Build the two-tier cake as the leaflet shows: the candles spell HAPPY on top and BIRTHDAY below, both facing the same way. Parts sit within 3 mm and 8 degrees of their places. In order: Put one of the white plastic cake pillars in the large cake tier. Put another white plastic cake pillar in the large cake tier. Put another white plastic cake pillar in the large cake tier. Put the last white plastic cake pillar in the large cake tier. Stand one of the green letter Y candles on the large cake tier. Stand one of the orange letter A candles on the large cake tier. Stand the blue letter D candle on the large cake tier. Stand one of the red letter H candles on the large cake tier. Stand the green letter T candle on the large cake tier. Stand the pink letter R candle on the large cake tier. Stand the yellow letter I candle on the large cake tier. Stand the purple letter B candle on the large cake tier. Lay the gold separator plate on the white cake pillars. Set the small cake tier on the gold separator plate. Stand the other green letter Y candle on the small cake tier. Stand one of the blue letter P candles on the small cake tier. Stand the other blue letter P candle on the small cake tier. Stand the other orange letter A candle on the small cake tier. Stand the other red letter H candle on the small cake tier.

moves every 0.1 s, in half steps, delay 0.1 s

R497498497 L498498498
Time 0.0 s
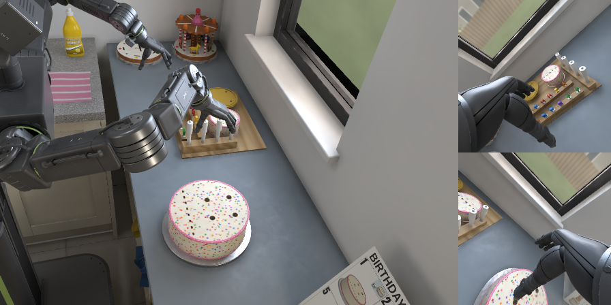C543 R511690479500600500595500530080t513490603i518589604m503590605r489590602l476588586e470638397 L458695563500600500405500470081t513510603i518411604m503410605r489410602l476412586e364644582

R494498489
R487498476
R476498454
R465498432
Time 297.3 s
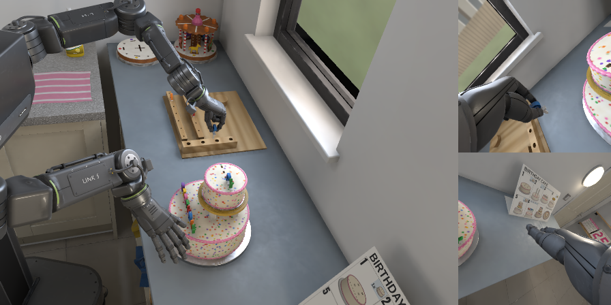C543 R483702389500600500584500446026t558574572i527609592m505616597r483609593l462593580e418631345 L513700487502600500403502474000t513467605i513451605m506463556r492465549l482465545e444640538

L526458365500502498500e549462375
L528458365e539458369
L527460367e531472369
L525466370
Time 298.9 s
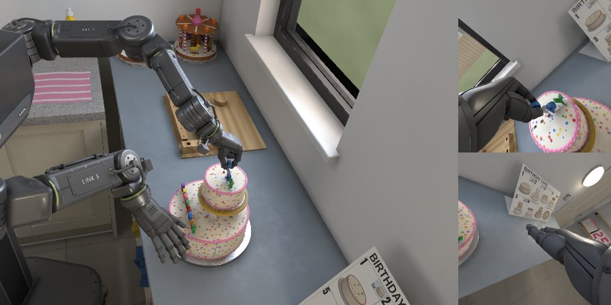C543 R482702389500600500584500446026t558574572i527609592m505616597r483609593l462593580e418631345 L522695446504600501403504475000t513467605i513451605m506463556r492465549l482465545e454638502

L497500505
L497500507
hold
hold
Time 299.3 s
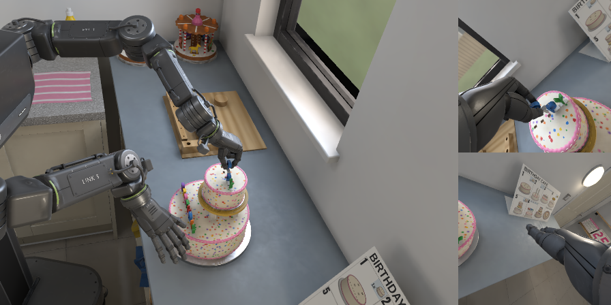C543 R482702389500600500584500446026t558574572i527609592m505616597r483609593l462593580e418631345 L522695447504600501403504475000t513467605i513451605m506463556r492465549l482465545e454638503

hold
L494500501504498499500
L492502502508494500500
L492504502510494500500
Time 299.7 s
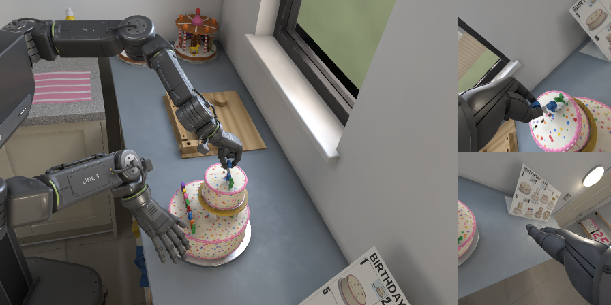C543 R482702389500600500584500446026t558574572i527609592m505616597r483609593l462593580e418631345 L522696447504600502403504474000t513467605i513451605m506463556r492465549l482465545e454638502

L494508501508494500500
L496512501506496501500
L496516501
hold
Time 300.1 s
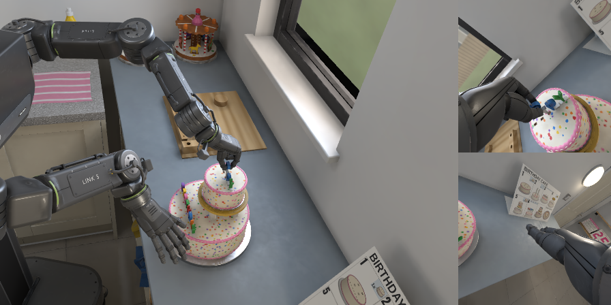C543 R483702388500600500584500446026t558574572i527609592m505616597r483609593l462593580e418631345 L521698447503600507404505472000t513467605i513451605m506463556r492465549l482465545e454639499

hold
hold
hold
L497506503
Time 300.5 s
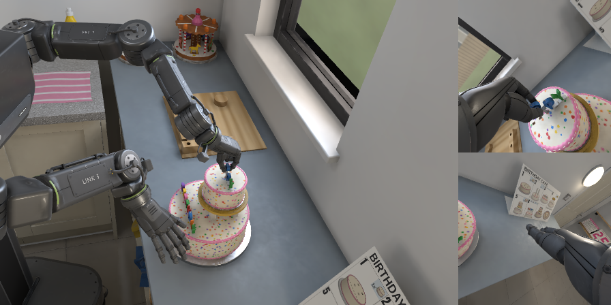C543 R482702389500600500584500446026t558574572i527609592m505616597r483609593l462593580e418631345 L521698447503600507404505472000t513467605i513451605m506463556r492465549l482465545e454639499

L497514503
L497520503
L497520503t501495499i501505499e500506492
L498516502t500498500i500502500e499506494
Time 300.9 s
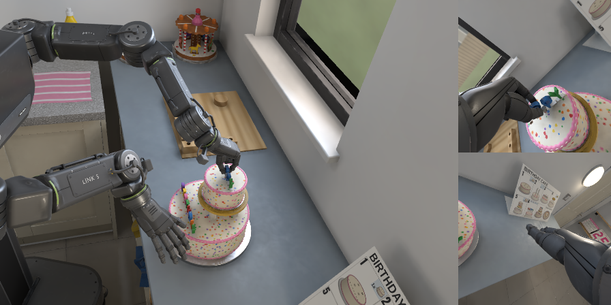C543 R483702388500600500584500446026t558574572i527609592m505616597r483609593l462593580e418631345 L521701447503600507404505472000t513467605i513451605m506463556r492465549l482465545e454641499

L498510502t500501500i500499500
Lt500501500
Lt500502499i500498499
Lt500503500i500497500
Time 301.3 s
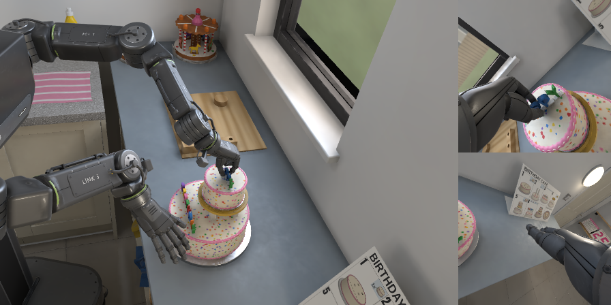C543 R482702388500600500584500446026t558574572i527609592m505616597r483609593l462593580e418631345 L521703447503600507404505472000t513469605i513449605m506463556r492465549l482465545e454641498

L496500501t500507500i499494500m500500501r500500501l500500501
Lt500508500m500500502l500501502
Lt500506500i500498500r500500503l500501503
Lm500500502l500501503
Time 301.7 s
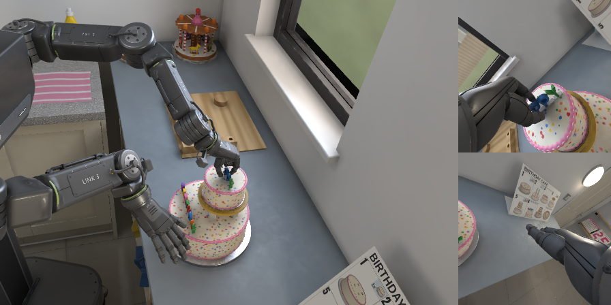C543 R483702388500600500584500446026t558574572i527609592m505616597r483609593l462593580e418631345 L521703447503600507404505472010t513476605i513444605m506463557r492465551l482466547e454641498

Lm500500502l501501502
Lr500500502l500501502
Lm500500502l500500501
L497488505l500500501
L496472509m500500502r500501501
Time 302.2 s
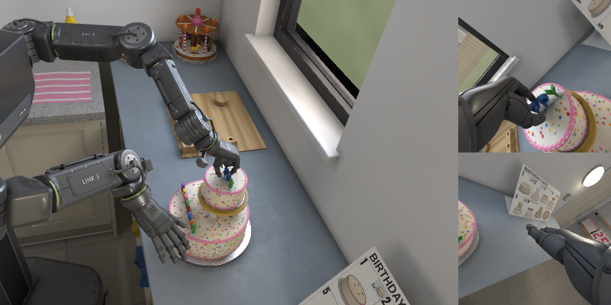C543 R483702388500600500584500446026t558574572i527609592m505616597r483609593l462593580e418631345 L521703447503600507404505472011t513477605i513445605m506463560r492465554l482467549e454641499

L488466531e496470528
L477476564498500500500m500500502e492458559
L466496597r500501501e487462591
L459514621e481474611
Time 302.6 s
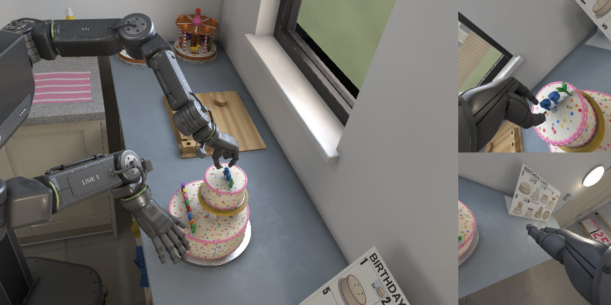C543 R482702388500600500584500446026t558574572i527609592m505616597r483609593l462593580e418630345 L519699455503600506404505472011t513477605i513445605m506463562r492466555l482467550e453635507

L453526631
L451532635498500502500
L451534635
L453536633498500502500
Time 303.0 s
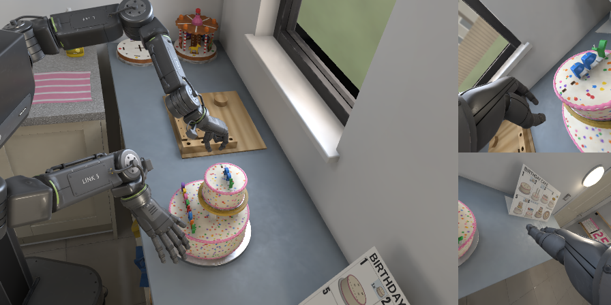C543 R483702389500600500584500446026t558574572i527609592m505616597r483609593l462593580e418631345 L512704477503600505404505472011t513477605i513445605m506463562r492467555l482467550e448634528

L453536633498498502500
L451536633
L451534633498500502500
L453534631
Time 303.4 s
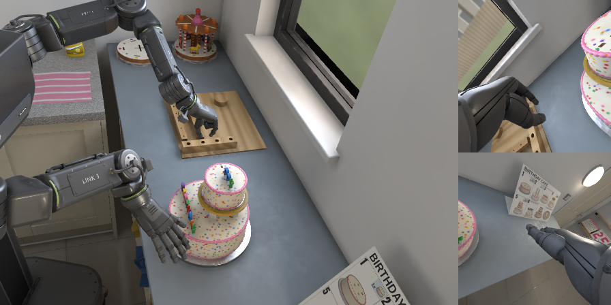C543 R483702389500600500584500446026t558574572i527609592m505616597r483609593l462593580e418631345 L504710499502600504404504471011t513477605i513445605m506463562r492467555l482467550e438637547

L453534631498500502500e416548596
L453534631
L453534633
L453534633498500500500
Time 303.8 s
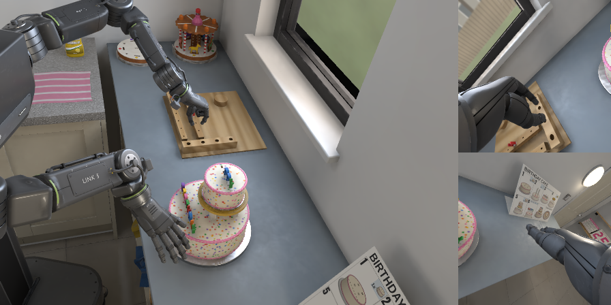C543 R483702389500600500584500446026t558574572i527609592m505616597r483609593l462593580e418631345 L497716520501600503404502471011t513477605i513445605m506463562r492467555l482467550e423645563

L453534631
L453534631
L453534631
L453534631
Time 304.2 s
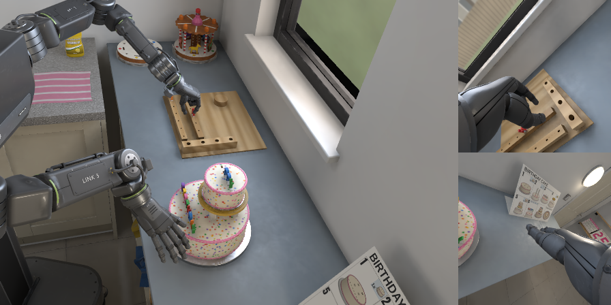C543 R482702389500600500584500446026t558574572i527609592m505616597r483609593l462593580e418631345 L490721542501600502404502472011t513477605i513445605m506463562r492467555l482467550e406650572

L453534631500498500500
L453534631498498500500
L453532631
L453532631
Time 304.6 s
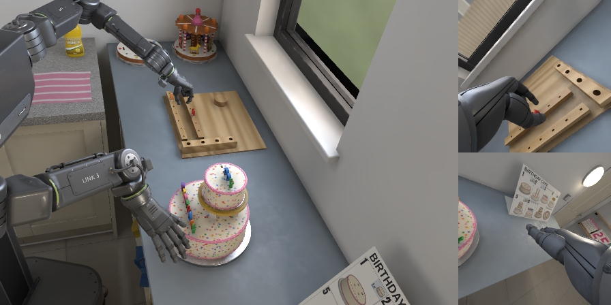C543 R482702389500600500584500446026t558574572i527609592m505616597r483609593l462593580e418631345 L483727564501600501404501471011t513477605i513445605m506463562r492467555l482467550e393653576

L453532631500500500500
L453532631
L455532631500500500500
L456532628
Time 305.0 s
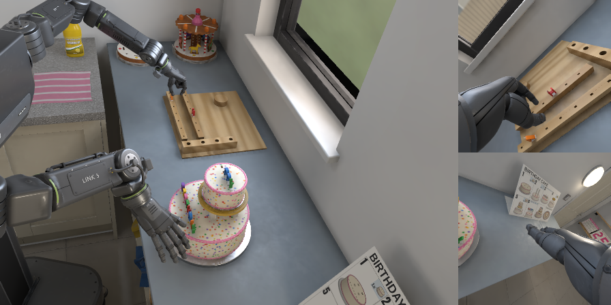C543 R482702389500600500584500446026t558574572i527609592m505616597r483609593l462593580e418631345 L475733586500600500404500471011t513477605i513445605m506463562r492467555l482467550e387653577

L461532611500500500500
L471532584
L481528553
L489520527
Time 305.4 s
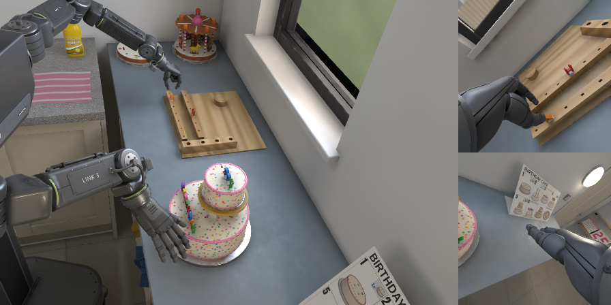C543 R483702389500600500584500446026t558574572i527609592m505616597r483609593l462593580e418631345 L470739601500600500404500471011t513477605i513445605m506463562r492467555l482467550e388654577

L494512510
hold
hold
L498498498
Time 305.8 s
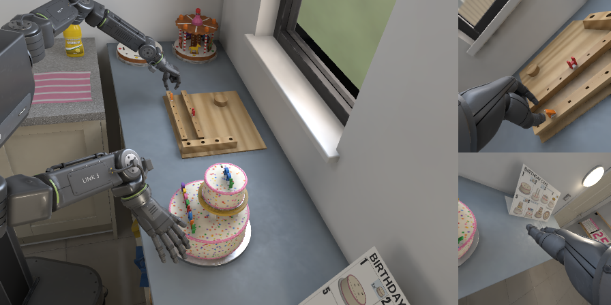C543 R482702389500600500584500446026t558574572i527609592m505616597r483609593l462593580e418631345 L470741603500600500404500471011t513477605i513445605m506463562r492467555l482467550e390654577

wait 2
L499514494t500497500i500502500
L500532492t500494499i500505499
L500548492t500498500i500502500
L499554494500500502500t500495499i500504499
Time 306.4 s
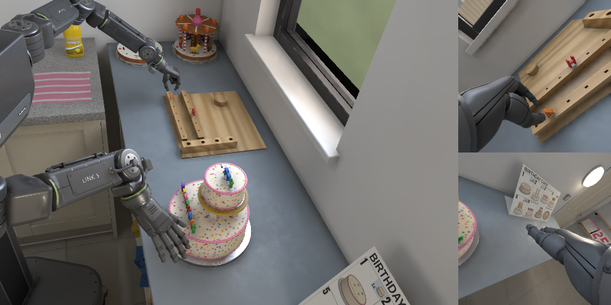C543 R482702389500600500584500446026t558574572i527609592m505616597r483609593l462593580e418631345 L470744602500600500404500471006t513474605i513447605m506463562r492467555l482467550e393654576

L499542496t500498500i500501500
L498526498t500495500i500504500
hold
Lt500496500i500503500
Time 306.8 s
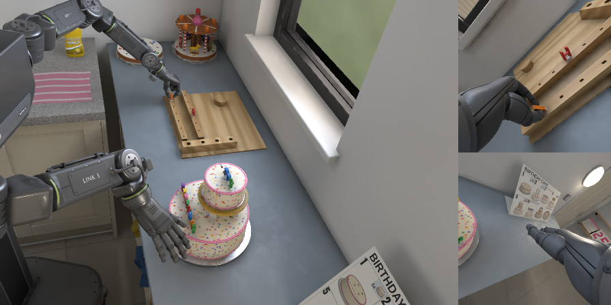C543 R483702389500600500584500446026t558574572i527609592m505616597r483609593l462593580e418631345 L470751602499600500404499471001t513471605i513450605m506463562r492467555l482467550e398656575

Lt500497500i501504500
L498498498t500496499i500503499
Lt500494498i501506498m500500498r500500498l500500498
Lm500500497
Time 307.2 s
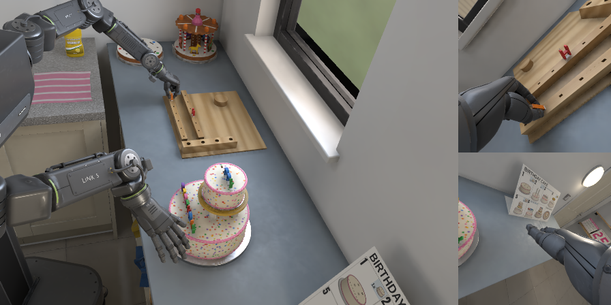C543 R482702389500600500584500446026t558574572i527609592m505616597r483609593l462593580e418631345 L470751602499600500404500471000t513469605i513452605m506463562r492467555l482467550e398656575

Lt500493498i501507498r500500497
Lm500500497l501500498
Lm500500497r500500498
Lt501493498i501506498r500500498l501499498
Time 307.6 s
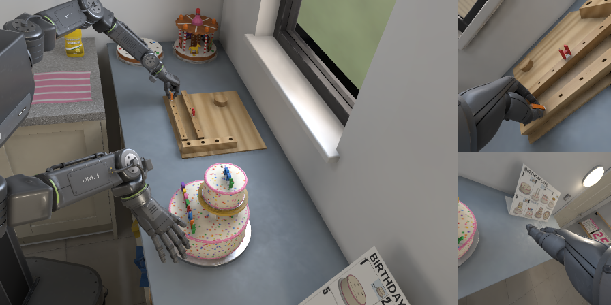C543 R482702389500600500584500446026t558574572i527609592m505616597r483609593l462593580e418631345 L470751602499600500404500471000t512469605i513452605m506463559r492467552l482467547e398656575

hold
hold
Lm500500499r499499499l500499499
L497496497
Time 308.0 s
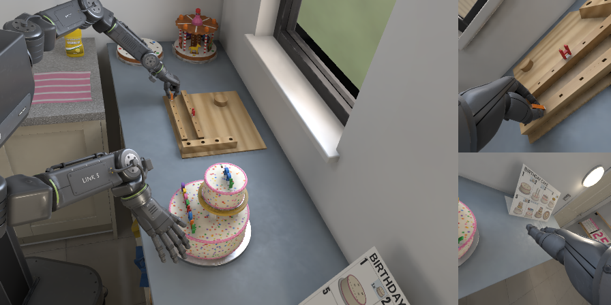C543 R483702389500600500584500446026t558574572i527609592m505616597r483609593l462593580e418631345 L470751602499600500404500471000t513469605i513452605m506463557r492466551l483466545e398656575

L497482497
L499462496
L499438494
L501420485
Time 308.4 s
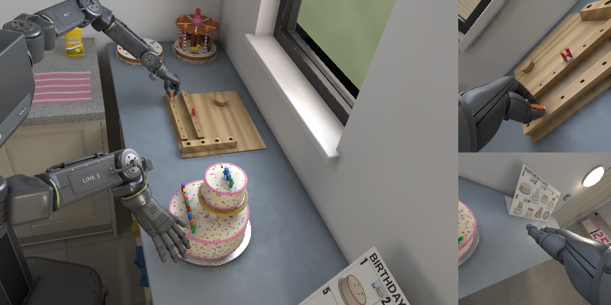C543 R483702389500600500584500446026t558574572i527609592m505616597r483609593l462593580e418631345 L470747602499600500404499472000t513469605i513452605m506463556r491466550l482465545e394655576

L510412459
L520414430e455484510
L530426403e478488505
L537440386502500498500
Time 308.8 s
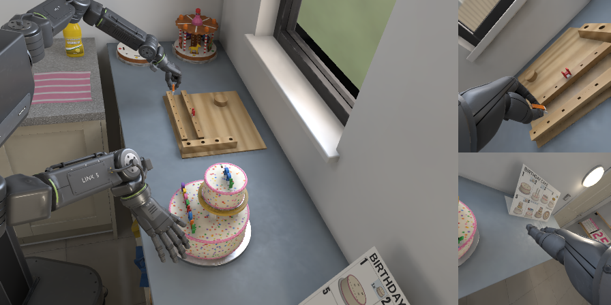C543 R482701389500600500584500446026t558574572i527609592m505616597r483609593l462593580e418631345 L473733593499600500404499471000t513469605i513452605m506463556r491466550l482465545e386652577

L542452374
L544458370
L542460370
L540462371500500498500
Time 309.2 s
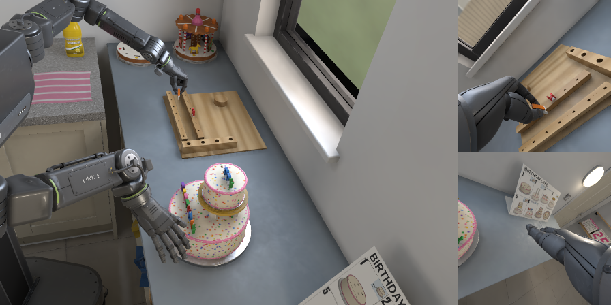C543 R483702389500600500584500446026t558574572i527609592m505616597r483609593l462593580e418631345 L480726572500600501404500471000t513469605i513452605m506463556r491466550l482465545e389652577

L542462370
L541462368
L541460368
L539460369
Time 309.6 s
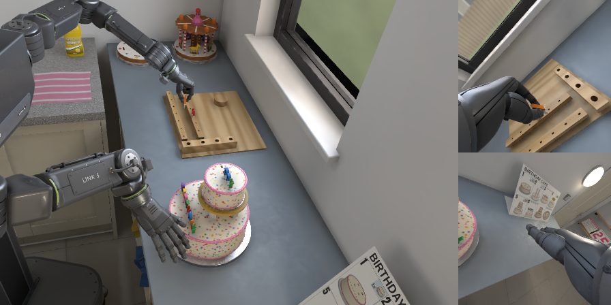C543 R483702389500600500584500446026t558574572i527609592m505616597r483609593l462593580e418630345 L487720551501600501404501471000t513469605i513452605m506463556r491466550l482465545e399652574

L542460370
L539462369500502498500
L542462370
L541460368e599488446
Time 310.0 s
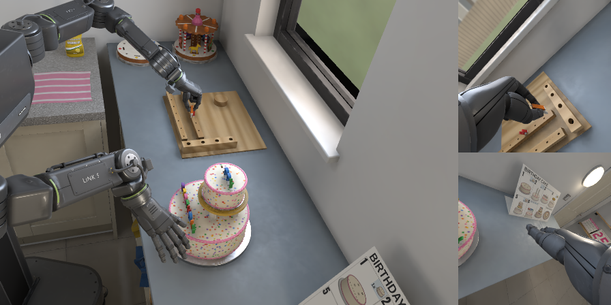C543 R483702389500600500584500446026t558574572i527609592m505616597r483609593l462593580e418630345 L495714530501600500404501472000t513469605i513452605m506463556r491466550l482465545e413652569

L541460368e601482435
L540460371e597482428
L540460371500500498500e592484423
L540462371e588486415
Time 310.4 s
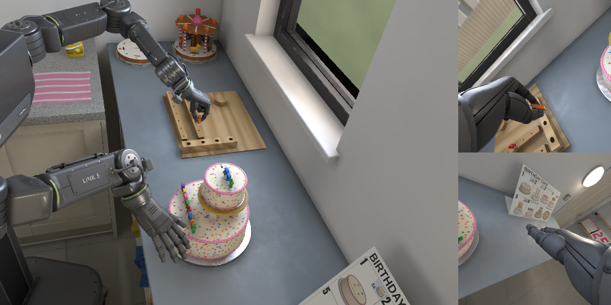C543 R483702389500600500584500446026t558574572i527609592m505616597r483609593l462593580e418631345 L502708508501600501404502472000t513469605i513452605m506463556r491466550l482465545e429649558

L539462369e589476401
L539460369e583456392
L539462369502500498500e575436382
L540460371e565430373
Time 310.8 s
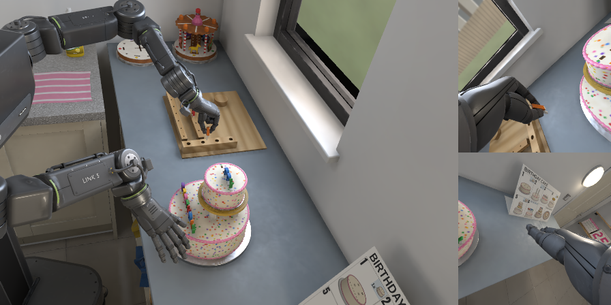C543 R483702389500600500584500446026t558574572i527609592m505616597r483609593l462593580e418631345 L509702487502600501404502472000t513469605i513452605m506463556r491466550l482465545e442643542

L540460373e556444369
L540458373e545456368
L538460375e535466368
L538464381e527482371
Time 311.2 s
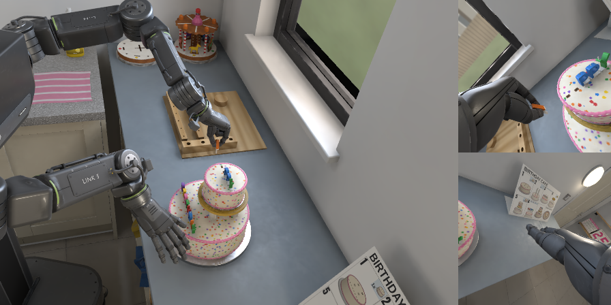C543 R483702389500600500584500446026t558574572i527609592m505616597r483609593l462593580e418631345 L516696466502600501404502472000t513469605i513452605m506463556r491466550l482465545e450634520

L529482406
L520502432
L508514463
L503514485
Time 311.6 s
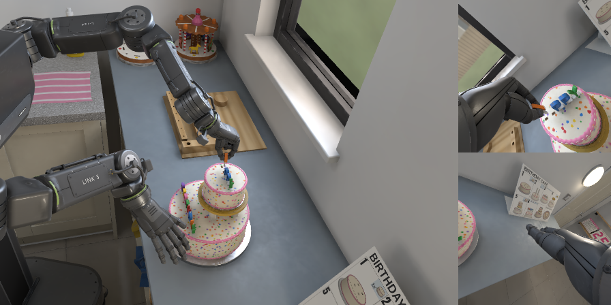C543 R483702388500600500584500446026t558574572i527609592m505616597r483609593l462593580e418630345 L520695452502600502404503472000t513469605i513452605m506463556r491466550l482465545e453634506

hold
L498502502500500498500
L497500503
hold
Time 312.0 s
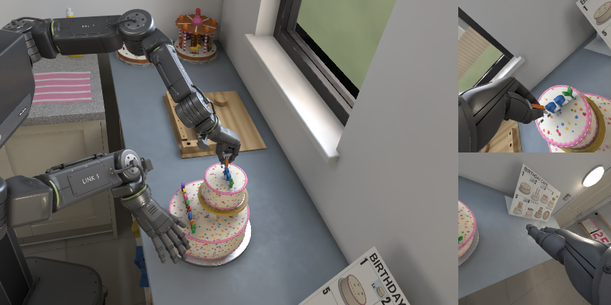C543 R482702389500600500584500446026t558574572i527609592m505616597r483609593l462593580e418630345 L521696452503600501404503472000t513469605i513452605m506463556r491466550l482465545e453635506

hold
L497504503
L495510505498500500500
L495516505
L497516505
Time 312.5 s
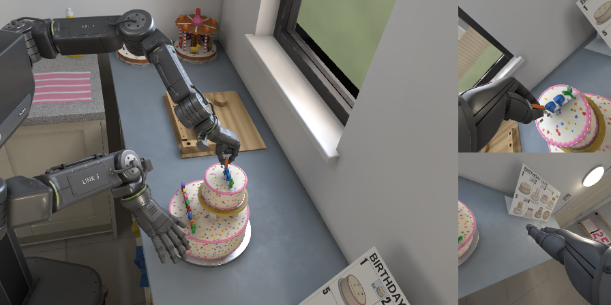C543 R482702388500600500584500446026t558574572i527609592m505616597r483609593l462593580e418630345 L520697452503600501404503472000t513469605i513452605m506463556r491466550l482465545e453636506

L497512503
hold
hold
hold
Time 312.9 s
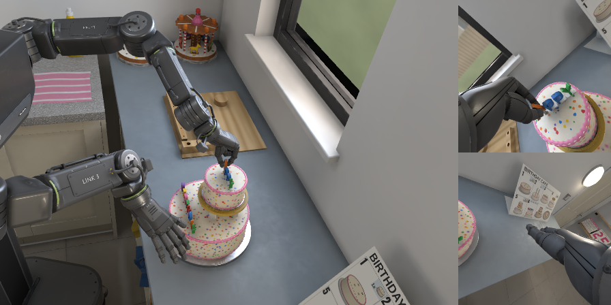C543 R483702389500600500584500446026t558574572i527609592m505616597r483609593l462593580e418630345 L520699452503600501404503472000t513469605i513452605m506463556r491466550l482465545e453637506

hold
L498504502
L498512502
L498518500
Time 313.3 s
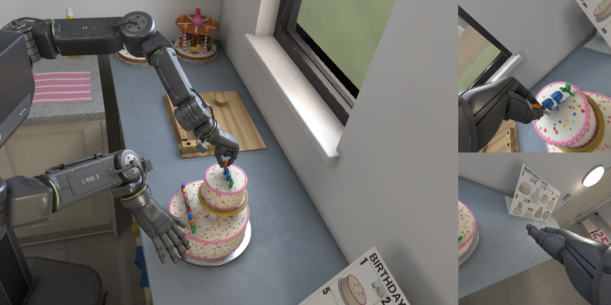C543 R482702389500600500584500446026t558574572i527609592m505616597r483609593l462593580e418630345 L520700452503600501404503472000t513469605i513452605m506463556r491466550l482465545e453637506

L496520501t502494499i501504499
L496516501t500498500i500501500
L496510501t500501500i500499500
Lt500502500
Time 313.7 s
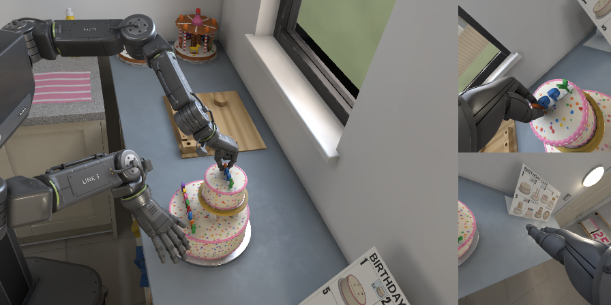C543 R483702389500600500584500446026t558574572i527609592m505616597r483609593l462593580e418630345 L520703452503600501404503471000t513469605i513451606m506463556r491466550l482465545e454639506

Lt500502499i500498499
Lt500503500i500498500
Lt500506500i499494500m500500501r500500501l500500501
Lt500506500m500501503r500500502l500501502
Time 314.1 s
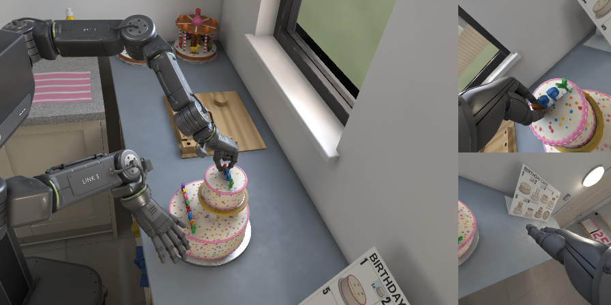C543 R482702389500600500584500446026t558574572i527609592m505616597r483609593l462593580e418630345 L520703452503600501404503472004t513472605i513449605m506463556r491466550l482465545e454639506

Lr500500503l500501503
Lm500501503l500501503
Ll501501502
Lm500500502r500500502l500501502
Ll500500501
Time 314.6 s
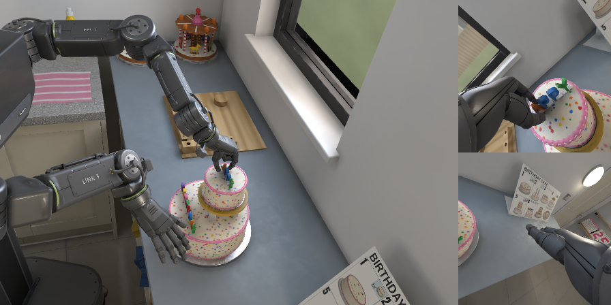C543 R482702389500600500584500446026t558574572i527609592m505616597r483609593l462593580e418630345 L520703452503600501404503472010t513477605i513445605m506464560r491466554l482467549e454639506

L497490505m499500502l500500501
L496472509m499499501r500500501
L493468532500500502500m500499501e493478526
L484480567m500499501e488478558
L477504601e482488588
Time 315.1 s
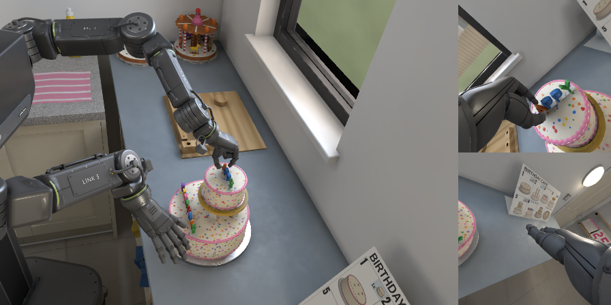C543 R483702388500600500584500446026t558574572i527609592m505616597r483609593l462593580e418631345 L520700455503600501404503472010t513477605i513444605m505464562r492466555l482467550e453636510

L472522625e476498606
L470534635e469506611
L468540638e462514610
L468542636e457518605
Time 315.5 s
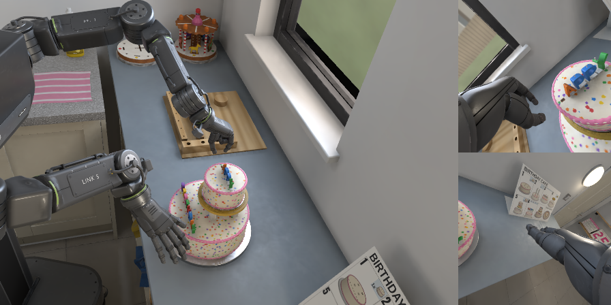C543 R482702389500600500584500446026t558574572i527609592m505616597r483609593l462593580e418631345 L516703474502600501404503472010t513477605i513444605m505463562r492466555l482467550e448636529

L468542634500500502500e452520600
L468542634e447522595
L468542636e442522590
L468544636e437534587
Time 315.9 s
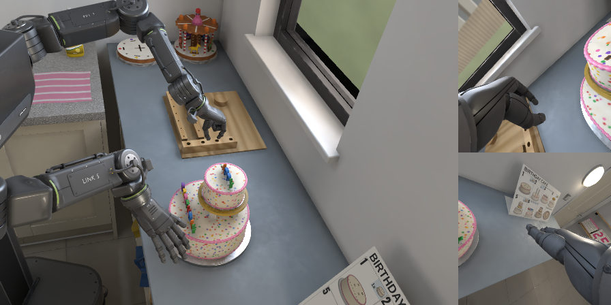C543 R483702389500600500584500446026t558574572i527609592m505616597r483609593l462593580e418631345 L511710497502600501404502472010t513477605i513444605m505463562r492466555l482467550e439639546

L468544636500500502500e430540585
L468542636e429540577
L468542636e428528567
L468542636
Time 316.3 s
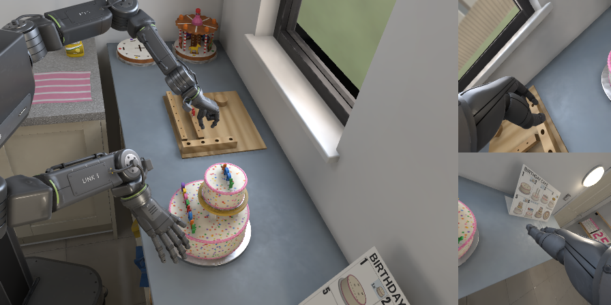C543 R483702389500600500584500446026t558574572i527609592m505616597r483609593l462593580e418631345 L506718519501600500404501472010t513477605i513444605m505463562r492466555l482467550e427645559

L468542634500500500500
L468542634
L468542634
L468542634
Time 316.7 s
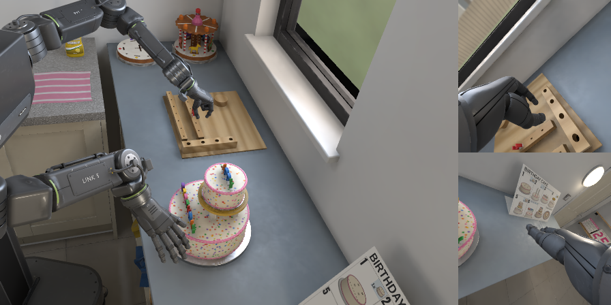C543 R482702389500600500584500446026t558574572i527609592m505616597r483609593l462593580e418631345 L502725542501600500404501472010t513477605i513444605m505463562r492466555l482467550e416649567

L470542635
L469540633500500502500
L471538631
L474538614
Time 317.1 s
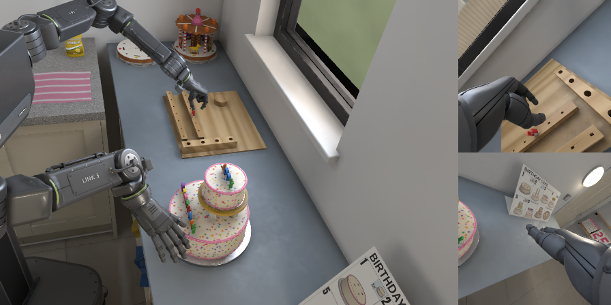C543 R482702389500600500584500446026t558574572i527609592m505616597r483609593l462593580e418631345 L497732564500600500404500472010t513477605i513444605m505463562r492466555l482467550e409652571

L480538586
L485534554
L491524526
hold
